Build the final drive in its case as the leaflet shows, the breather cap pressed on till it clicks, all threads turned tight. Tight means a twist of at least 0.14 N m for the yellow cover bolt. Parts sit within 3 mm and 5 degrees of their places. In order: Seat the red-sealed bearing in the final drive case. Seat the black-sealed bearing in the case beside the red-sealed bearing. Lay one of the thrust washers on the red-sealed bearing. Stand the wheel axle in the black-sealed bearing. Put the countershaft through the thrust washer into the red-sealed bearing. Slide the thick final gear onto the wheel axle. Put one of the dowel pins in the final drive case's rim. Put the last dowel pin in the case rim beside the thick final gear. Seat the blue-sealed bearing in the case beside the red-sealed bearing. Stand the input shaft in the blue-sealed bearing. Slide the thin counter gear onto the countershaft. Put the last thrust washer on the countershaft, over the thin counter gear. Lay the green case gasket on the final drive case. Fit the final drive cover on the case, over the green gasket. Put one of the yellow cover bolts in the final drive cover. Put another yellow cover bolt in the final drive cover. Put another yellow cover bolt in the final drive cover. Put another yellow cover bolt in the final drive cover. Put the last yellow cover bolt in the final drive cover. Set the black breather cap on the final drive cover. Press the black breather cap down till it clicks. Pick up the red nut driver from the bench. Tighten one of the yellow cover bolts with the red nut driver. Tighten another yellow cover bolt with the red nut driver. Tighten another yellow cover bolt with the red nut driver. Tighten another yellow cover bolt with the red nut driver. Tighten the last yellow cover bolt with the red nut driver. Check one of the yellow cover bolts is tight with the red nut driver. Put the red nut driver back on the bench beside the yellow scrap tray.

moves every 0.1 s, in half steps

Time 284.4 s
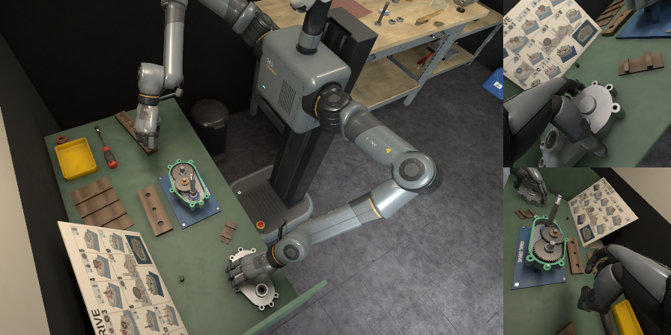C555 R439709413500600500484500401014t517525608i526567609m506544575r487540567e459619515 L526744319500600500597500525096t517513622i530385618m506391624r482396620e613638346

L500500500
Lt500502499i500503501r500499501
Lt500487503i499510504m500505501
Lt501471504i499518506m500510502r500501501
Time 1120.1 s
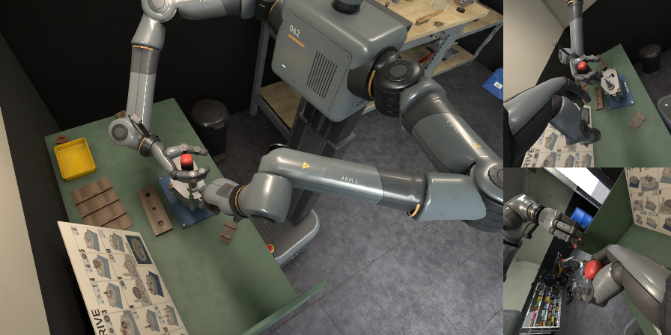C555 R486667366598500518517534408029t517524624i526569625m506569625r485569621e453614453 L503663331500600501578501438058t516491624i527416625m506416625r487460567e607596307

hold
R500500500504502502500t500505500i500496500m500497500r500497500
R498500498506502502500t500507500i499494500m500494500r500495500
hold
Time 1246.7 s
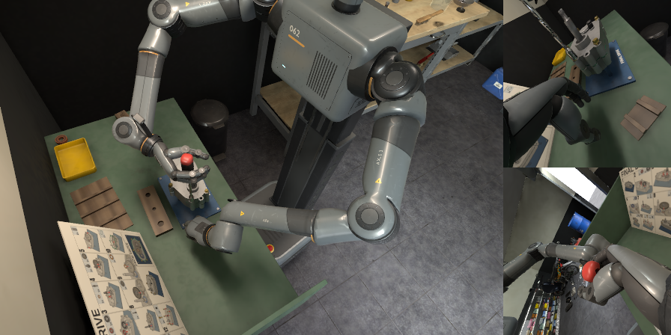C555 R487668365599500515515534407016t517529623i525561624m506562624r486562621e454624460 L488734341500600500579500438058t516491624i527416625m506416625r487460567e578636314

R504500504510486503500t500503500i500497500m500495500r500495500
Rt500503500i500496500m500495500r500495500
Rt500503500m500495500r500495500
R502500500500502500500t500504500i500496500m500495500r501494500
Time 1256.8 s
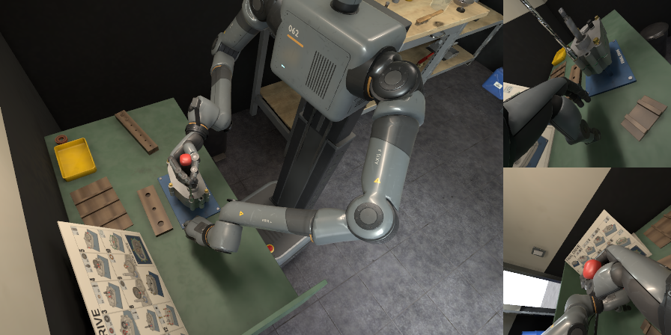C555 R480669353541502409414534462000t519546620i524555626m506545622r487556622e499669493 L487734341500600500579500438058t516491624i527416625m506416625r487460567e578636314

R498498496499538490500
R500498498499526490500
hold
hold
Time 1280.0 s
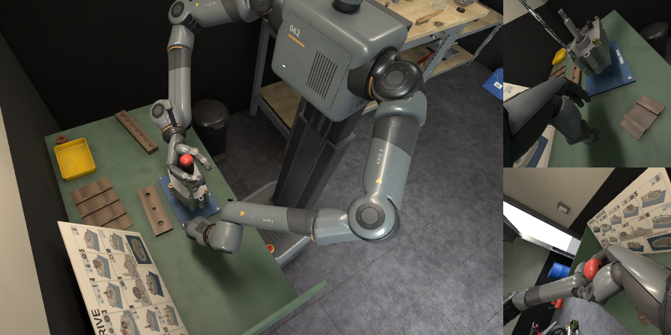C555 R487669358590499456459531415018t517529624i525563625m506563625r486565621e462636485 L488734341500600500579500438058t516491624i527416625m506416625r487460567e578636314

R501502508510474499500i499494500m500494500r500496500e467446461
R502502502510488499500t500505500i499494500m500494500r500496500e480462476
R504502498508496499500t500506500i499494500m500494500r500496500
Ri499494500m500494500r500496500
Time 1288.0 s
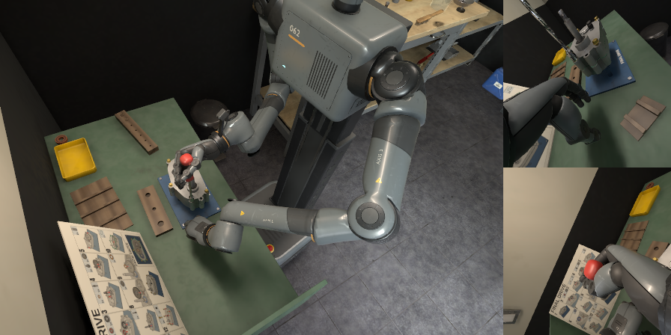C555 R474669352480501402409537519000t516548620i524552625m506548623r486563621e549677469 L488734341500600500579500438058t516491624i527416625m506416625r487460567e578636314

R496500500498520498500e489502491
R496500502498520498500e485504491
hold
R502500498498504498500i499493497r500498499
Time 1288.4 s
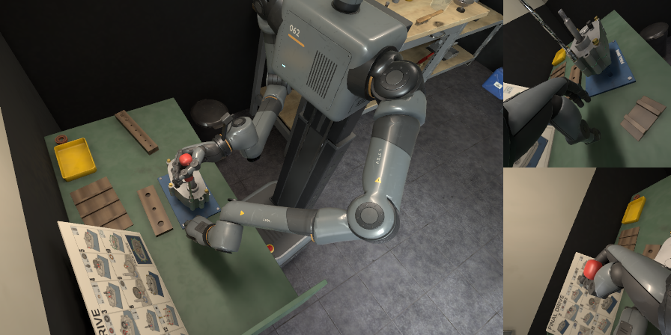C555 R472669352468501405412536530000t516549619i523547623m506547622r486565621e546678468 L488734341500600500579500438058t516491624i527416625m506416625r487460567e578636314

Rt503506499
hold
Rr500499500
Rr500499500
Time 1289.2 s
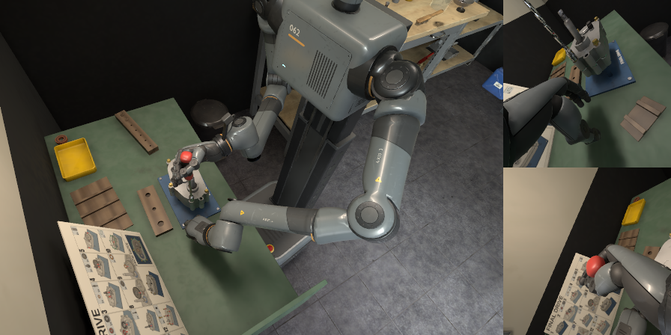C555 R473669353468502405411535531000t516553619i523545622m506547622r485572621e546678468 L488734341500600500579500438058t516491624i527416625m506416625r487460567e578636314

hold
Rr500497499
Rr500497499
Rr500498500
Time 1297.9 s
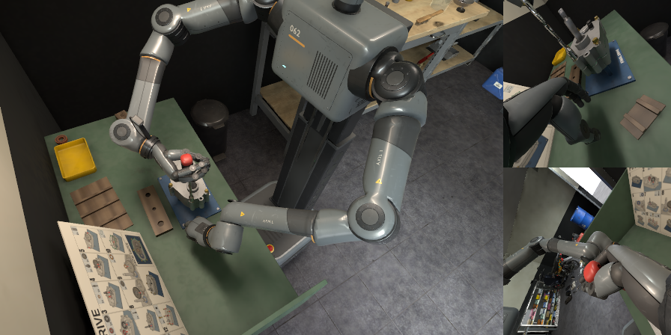C555 R487668365598501519518533407000t514540623i524549624m506553626r487557623e456630459 L488734340500600501579500438058t516491624i527416625m506416625r487460567e578636314

hold
Rr500496498 L500498502
Rr500497499
Rr500497499
Rr500497499
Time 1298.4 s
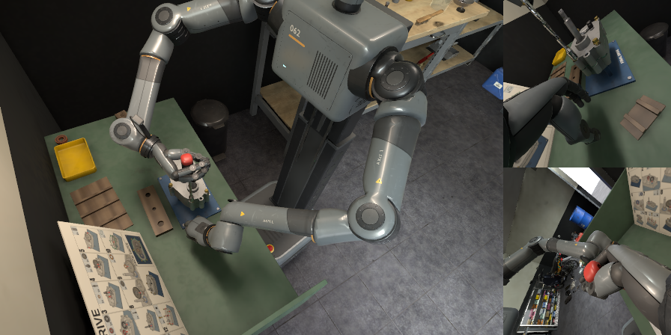C555 R487668366598502519517534408000t514542622i524550625m506554626r486559622e456629459 L488734340500600501579500438058t516491624i527416625m506416625r487460567e578636314

R502502504
R502502502r500497499
hold
Rr500497499
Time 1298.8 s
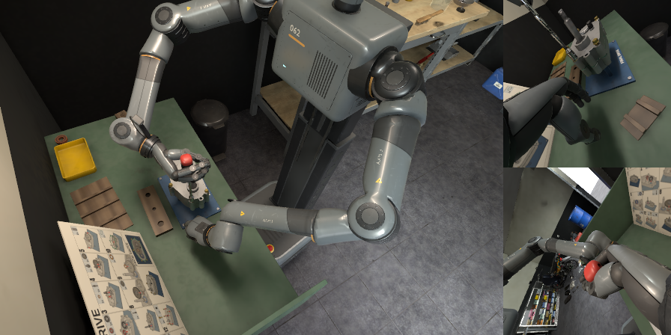C555 R487668366598502519517535408000t514544621i524551625m506555627r486562622e456629459 L488734341500600500579500438058t516491624i527416625m506416625r487460567e578636314

R502502504508504497500
Rr500496499
Rt504508498i499492497r500497499
R504504498504506494500
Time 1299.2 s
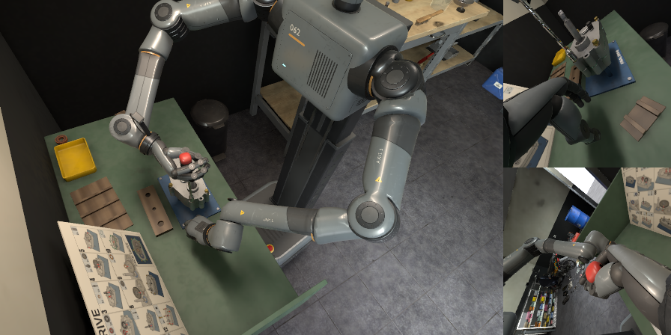C555 R486668366599504516514538408000t513547620i523544622m506558628r486566622e455628461 L488734341500600500578500438058t516491624i527416625m506416625r487460567e578636314

R507506492503516492500r500496499
R507508488501524492500r500496499
R501512490501528492500r500496499e501504534
R498512494499522492500r500497499e502502526
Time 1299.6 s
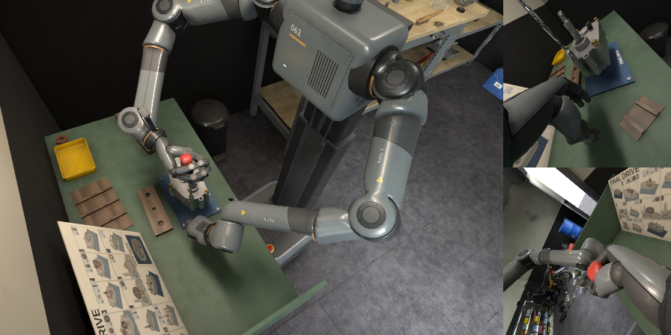C555 R487667364600504499498538408000t513548620i523542621m506558628r485571621e455626467 L488734341500600500579500438058t516491624i527416625m506416625r487460567e578636314

R498512496499512492500r500497499e503508512
Rr500497499
Rr500498500
Rr500498500
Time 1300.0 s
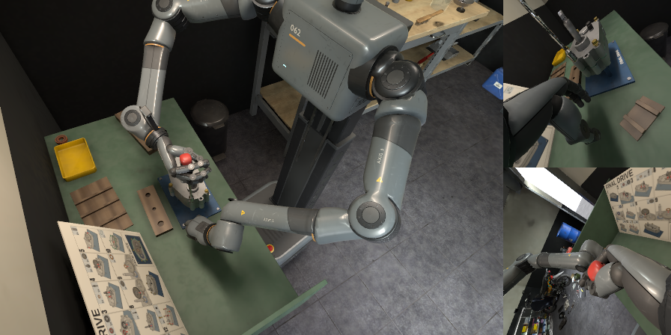C555 R487667363600503496495539408000t513548620i523542621m506558628r485574621e455625469 L488734341500600500579500438058t516491624i527416625m506416625r487460567e578636314

R498512496496504494500r500498500
R497510492496516494500r500498500e503506514
R495510490496524494500r500498500e504504524
R495510488496528494500r500498500e506508529
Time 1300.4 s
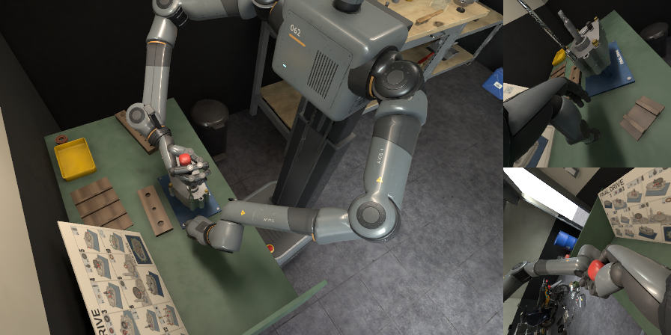C555 R487668362599503486486539409000t512548620i523541621m506558628r485576621e455625472 L488734341500600500579500438058t516491624i527416625m506416625r487460567e578636314

R497510490496524496500r500498500e506510525
R496510494498512496500
Rm500488494r500498500
Rr500498500
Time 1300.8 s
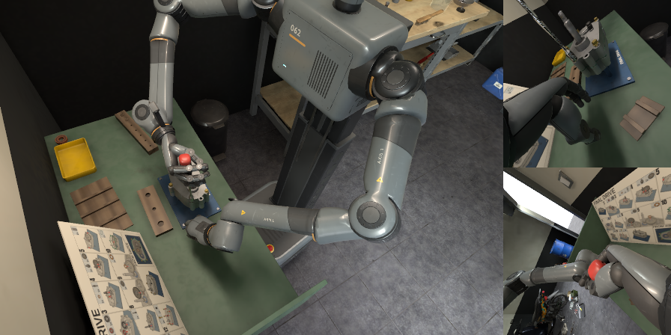C555 R487668361597503476477539411000t513548620i523542621m506558628r485578621e455624475 L488734341500600500579500438058t516491624i527416625m506416625r487460567e578636314

hold
hold
R496512496496512496500r500498500
R494512494496524496500
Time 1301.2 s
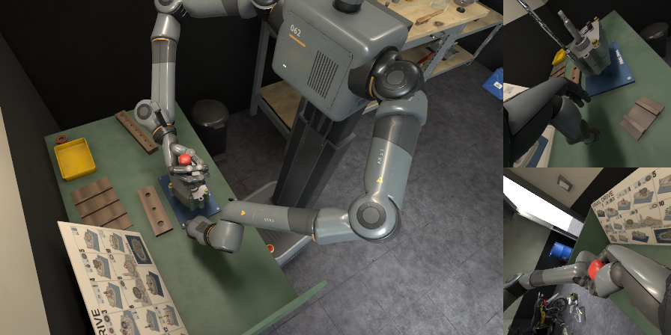C555 R487668360595503470472539412000t513548620i523542621m506558628r485578621e455624477 L488734341500600500579500438058t516491624i527416625m506416625r487460567e578636314

R492512493496528496500
R491512491496526496500r500498500
R492512493496516496500
hold
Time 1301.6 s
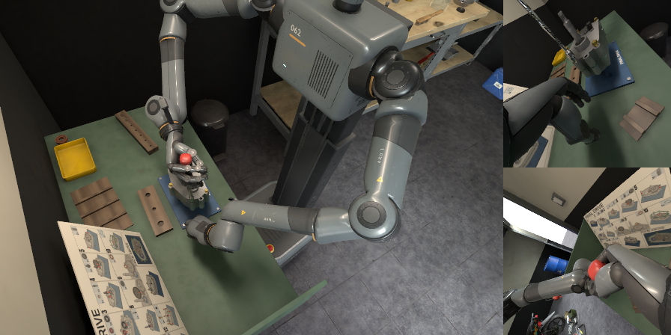C555 R487667359590502457459539417000t513548620i523542621m506558628r485579621e458628483 L488734341500600500579500438058t516491624i527416625m506416625r487460567e578636314

Rr500498500
hold
R492512497496504498500
R492512495496512498500r500498500
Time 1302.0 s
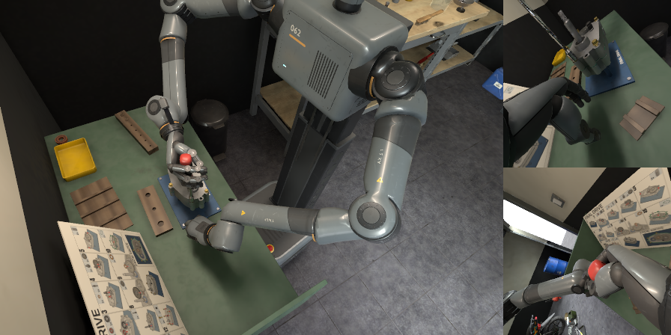C555 R486668358589502455457539418000t513548620i523542621m506558628r485579621e458628483 L488734341500600500579500438058t516491624i527416625m506416625r487460567e578636314

R490512493496518498500
hold
hold
R492512497496502496500
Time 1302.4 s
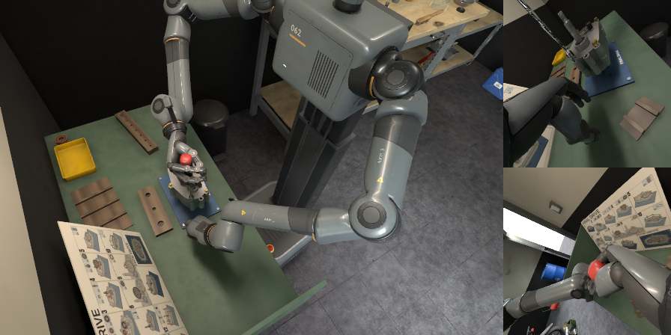C555 R486667357586502449452538421000t513548620i523542621m506558628r485579621e460631486 L488734341500600500579500438058t516491624i527416625m506416625r487460567e578636314

hold
hold
R490512497496510500500
R488514497496518498500
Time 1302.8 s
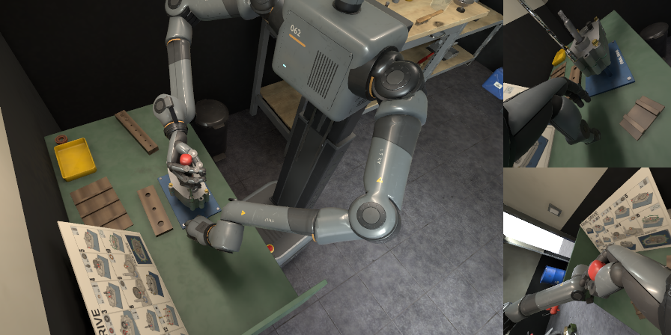C555 R486667357583502445448538423000t513548620i523542621m506558628r485579621e461632487 L488734341500600500579500438058t516491624i527416625m506416625r487460567e578636314

R490514497498514498500
hold
hold
hold
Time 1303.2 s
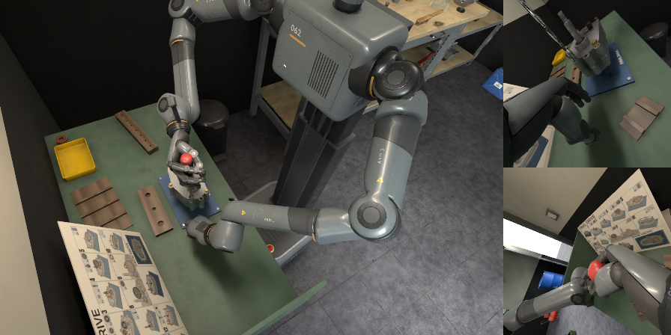C555 R486667357581502442446539426000t513548620i523542621m506558628r485579621e463635489 L488734341500600500579500438058t516491624i527416625m506416625r487460567e578636314

R496502498500500500500 B500500500
hold
hold
Rt504504499i500498499m500491496r500499500
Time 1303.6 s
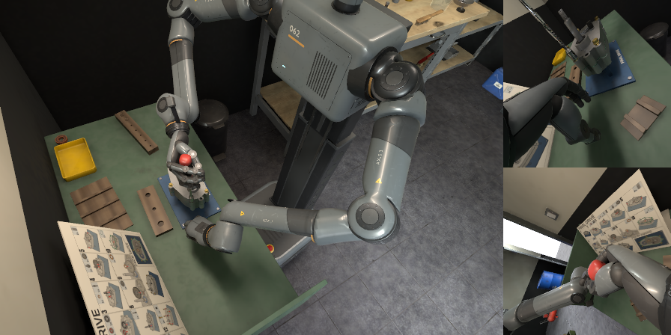C555 R485668356581502442446539426000t513548620i523544622m506555626r485577621e462634489 L488734341500600500579500438058t516491624i527416625m506416625r487460567e578636314

hold
Rt502502499i500499499m500496498
Rt501500500i500501500m500501500r500501500
Rt501500500
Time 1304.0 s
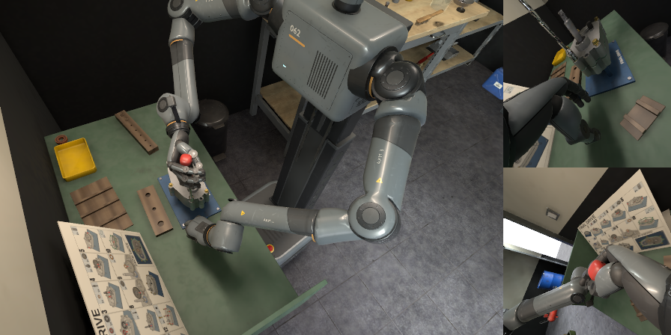C555 R486667357581502442446538425000t512548620i523543621m506556627r485578621e462634489 L488734341500600500579500438058t516491624i527416625m506416625r487460567e578636314

Rt501498501i500503501m500501500r500502500
Rt502497501i500503501m500501499r500503500
Rt502496501i500504501m500502499r500504500
Rt504486502i502517502m500508498r499509500
Rt503474503i502526503m500511498r499513500
Rt503468503i503534503m500511499r499511500
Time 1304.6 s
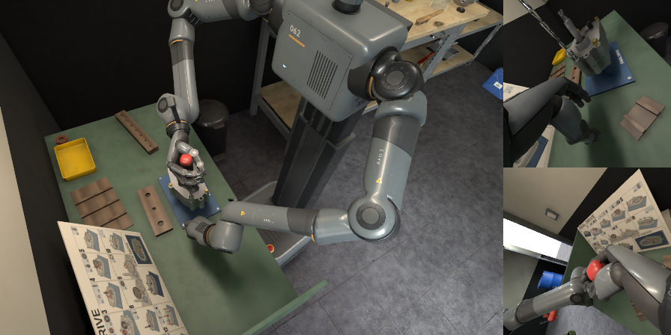C555 R485668357581502442446539426006t514537621i524556623m506564625r484587621e462635489 L488734341500600500579500438058t516491624i527416625m506416625r487460567e578636314

Rt503482502i502518502r500505500
Rt502497501i500504501r500499500
Rt502504501i500496501r500497500
Rm500500499r500496500
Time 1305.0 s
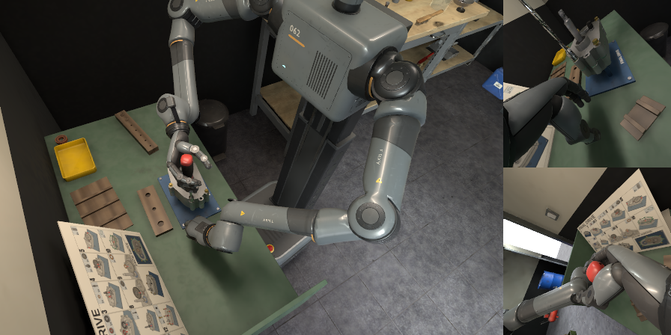C555 R485668357581502442446539426034t516521623i526572625m506571625r483591621e463635489 L488734341500600500579500438058t516491624i527416625m506416625r487460567e578636314

Rr500496500
Rt500501500r500496500
Rr500496500
R500500500r500495500
R500502502494496502500r500495500
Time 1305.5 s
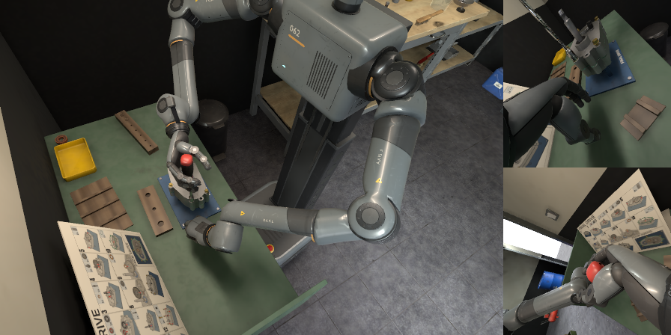C555 R485668356581502442446539426031t517523624i526570625m506570624r484585621e463635489 L488734341500600500579500438058t516491624i527416625m506416625r487460567e578636314

R502504506483486507500r500495500
R503508510479476508500r500496500
R503508510483468507500r500496500
R503506508488462505500r500495500
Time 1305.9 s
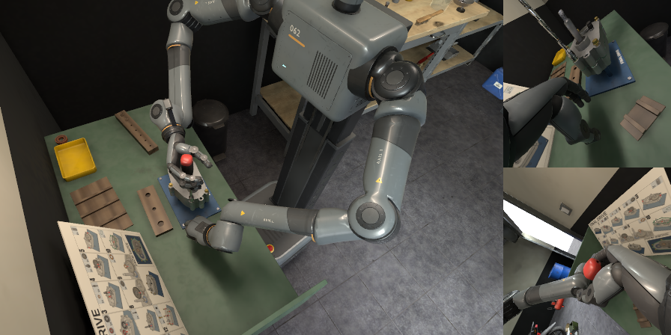C555 R486669359590499456457526413031t517523624i526570625m506571624r484580621e462636485 L488734341500600500579500438058t516491624i527416625m506416625r487460567e578636314

R503506510492458503500r500495500
R503508512496454502500r500495500
R501506512500452502500r500495500
R499504512502454502500r500495500
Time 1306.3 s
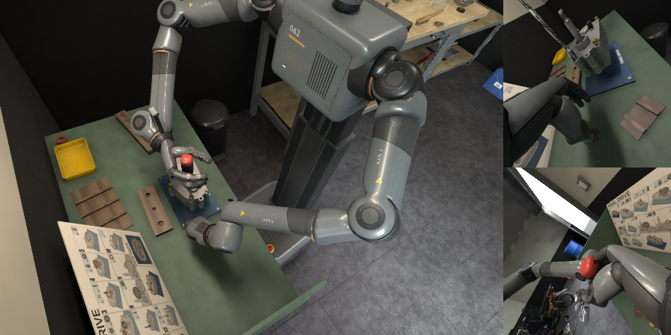C555 R487670362599499488488522403031t517523624i526570625m506571624r485574621e457631472 L488734341500600500579500438058t516491624i527416625m506416625r487460567e578636314

R499502510504460500500
R501500508506466500500
R501500508508472501500
R500500506506482502500
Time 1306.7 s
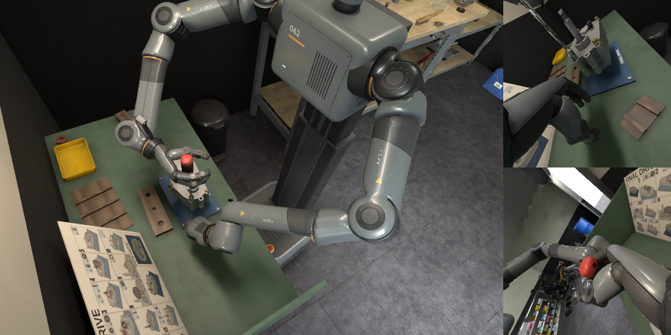C555 R487670365599499514514526404031t517523624i526570625m506571624r485570621e456629460 L488734341500600500579500438058t516491624i527416625m506416625r487460567e578636314

R500500502502492502500
hold
hold
R500500500502498500500t500505500i499493499m500496500r500495500
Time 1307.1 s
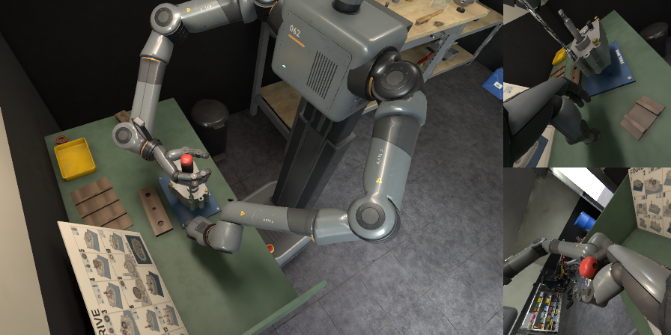C555 R487670366598500518517527405031t517523624i526570625m506571624r485570621e456628458 L488734341500600500579500438058t516491624i527416625m506416625r487460567e578636314

R502500500504498500500
R502500500504500500500t500505500m500496501r500495500
R500500500504500500500t500504500i500496500m500496500r500495500
R500498500506500500500t500504500i500496500m500495500r500495500
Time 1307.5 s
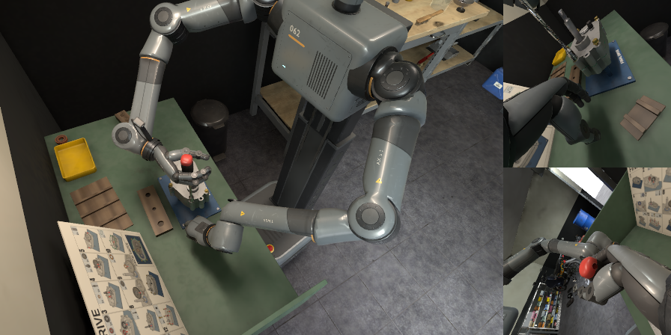C555 R487671366598499518518530406019t517529624i525563624m506566625r486564621e456628457 L488734341500600500579500438058t516491624i527416625m506416625r487460567e578636314

Rt500504500m500494500r500495500
R500500500504500502500t500505500i500496500m500495500r500495500
R500502500504500502500t500505500i500496500m500495500r500495500
R500500500504502500500t500505500i500496500m500495500r500495500
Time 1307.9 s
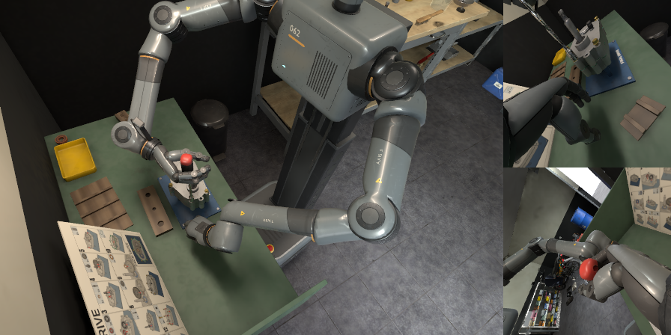C555 R487670366598500518517533407009t517534624i525558624m506559625r486558621e455627457 L488734341500600500579500438058t516491624i527416625m506416625r487460567e578636314

Rt500499500i500496500m500495500r500501500
Ri500496500m500495500
Ri500496500m500495500
Rt501505499i500500499m500500499r500499500
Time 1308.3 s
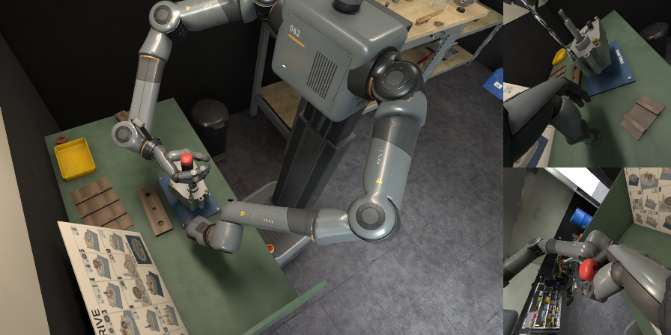C555 R487670366598499518517534407005t517533624i524554625m506554625r486559621e455627458 L488734341500600500579500438058t516491624i527416625m506416625r487460567e578636314

Rt501510498i500498499m500500499r500498499
Rt501514496i500496498m500499498
Rt501512496r500498499
Rt501509497i500496498m500498499
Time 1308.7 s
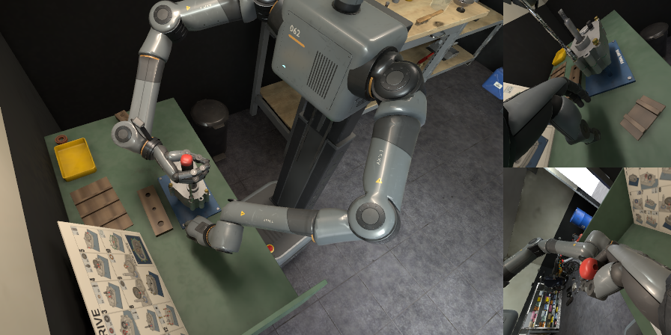C555 R487670366598500518517533407000t517542622i524552623m506552623r486559621e455627458 L488734341500600500579500438058t516491624i527416625m506416625r487460567e578636314

Rr500499500
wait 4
R500500496504514500500
R501502492508526501500
R500500496506520500500
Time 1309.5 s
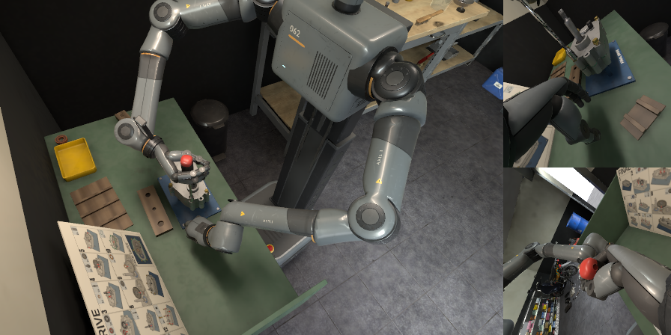C555 R487670364600500509508536407000t517542622i524553623m506552623r486560621e455626462 L488734341500600500579500438058t516491624i527416625m506416625r487460567e578636314

R500500500
hold
hold
R500502494504518498500
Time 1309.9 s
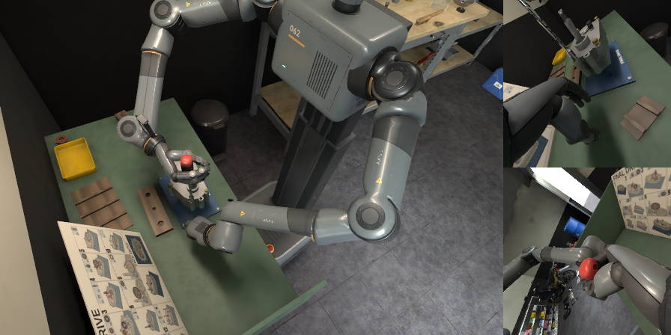C555 R487670364600500505505536407000t517542622i524552623m506552623r486560621e455626463 L488734341500600500579500438058t516491624i527416625m506416625r487460567e578636314

R499502492504530498500
R498500498502522500500
hold
R500502500
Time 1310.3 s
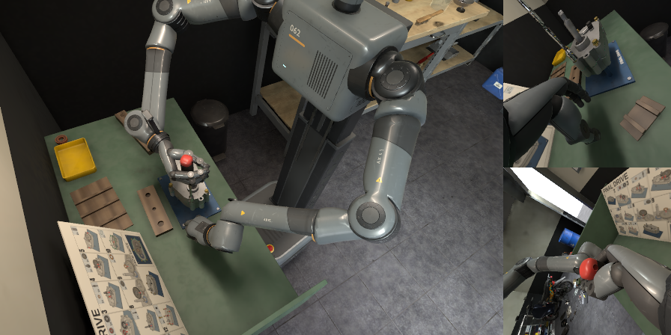C555 R487670362600500491492536407000t517542622i524552623m506552623r486560621e455627469 L488734341500600500579500438058t516491624i527416625m506416625r487460567e578636314

hold
R500500498502504500500
R500500498502516498500
R500500496502528498500
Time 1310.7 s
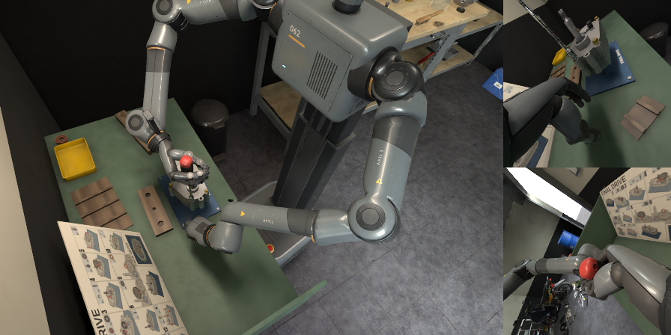C555 R487670361599500486487536408000t517542622i524552623m506552623r486560621e455627471 L488734340500600500579500438058t516491624i527416625m506416625r487460567e578636314

R498502498502522500500
hold
hold
R500500498
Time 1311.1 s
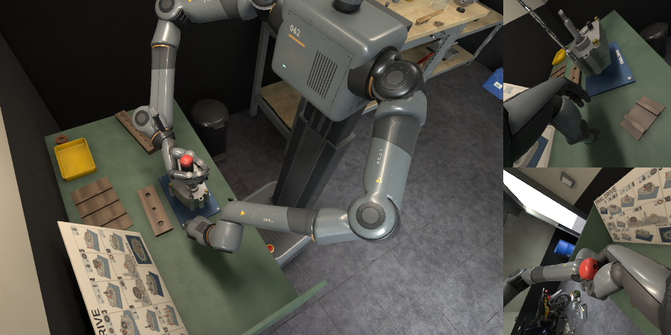C555 R487671360597500477479536409000t517542622i524552623m506552623r486560621e456628475 L488734341500600500579500438058t516491624i527416625m506416625r487460567e578636314

R500500498502504498500
R498500498502516498500
R496500496502530498500
R498500494502536498500
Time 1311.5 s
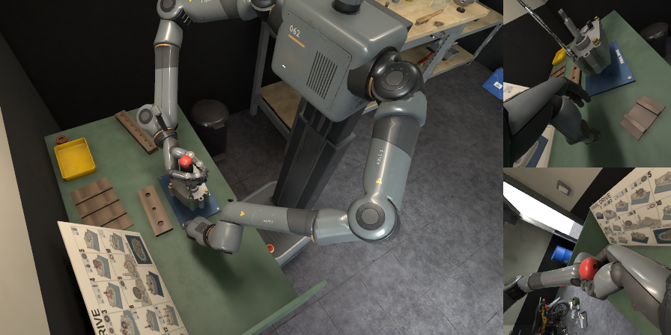C555 R486670359594500466469536412000t517542622i524552623m506552623r486560621e457630479 L488734341500600500579500438058t516491624i527416625m506416625r487460567e578636314

R496500494502536498500e519522542
R498500496502522498500
R500500498502508498500
hold
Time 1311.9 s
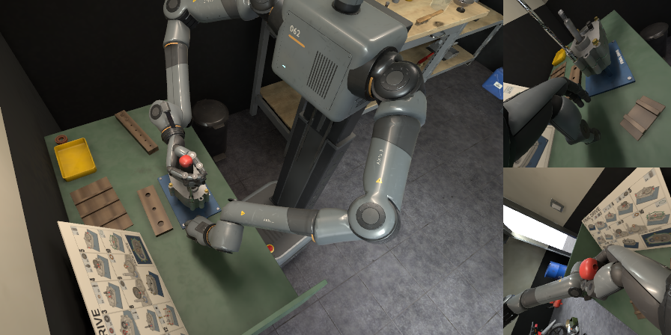C555 R486671357587500452455536419000t517542622i524552623m506552623r486560621e460633484 L488734341500600500579500438058t516491624i527416625m506416625r487460567e578636314

hold
R500502498502516498500
R498502496500532498500
R498500496500538498500
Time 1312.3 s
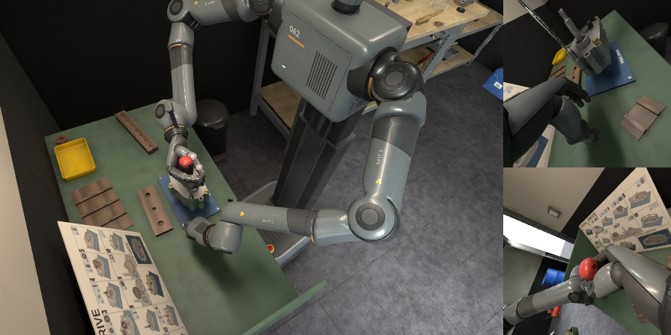C555 R485671356582500442446536424000t517542622i524552623m506552623r486560621e464638488 L488734341500600500579500438058t516491624i527416625m506416625r487460567e578636314

R494500496502536498500
R494502498502524498500
hold
hold
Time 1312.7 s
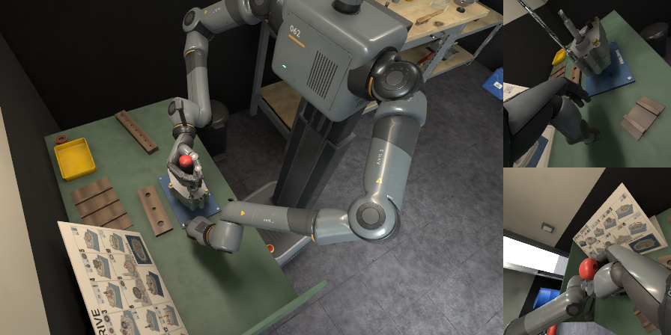C555 R484671355571500429434536434000t517542622i524552623m506552623r486560621e472648493 L488734341500600500579500438058t516491624i527416625m506416625r487460567e578636314

hold
R500500496500516496500
R496500494500532496500
R494500496500538498500
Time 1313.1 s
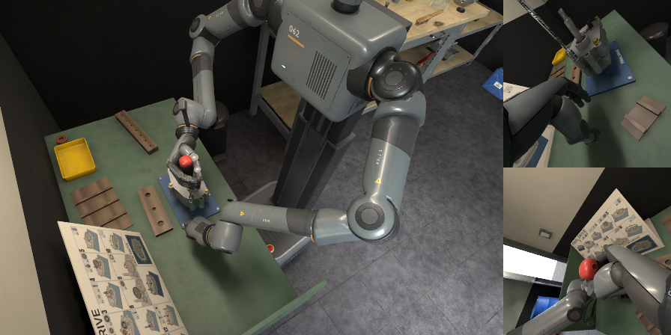C555 R483671354562499422427537442000t517542622i524552623m506552623r486560621e480656494 L488734341500600500579500438058t516491624i527416625m506416625r487460567e578636314

R494500498502536498500
R494500498502524496500
R496500498500510496500
hold
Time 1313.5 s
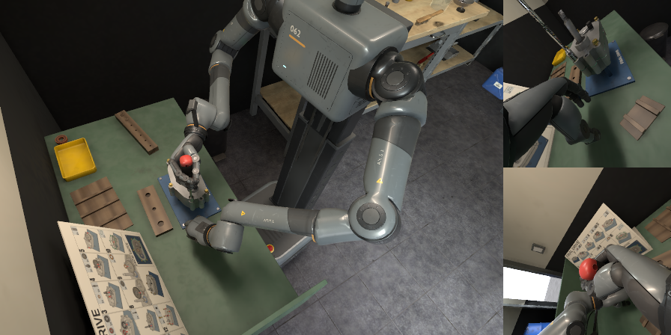C555 R481671353548500412419537455000t517543621i524552623m506552623r486559621e494666494 L488734341500600500579500438058t516491624i527416625m506416625r487460567e578636314

hold
R498500498500516498500
R496500498500532498500
R498502498500538496500r500498499
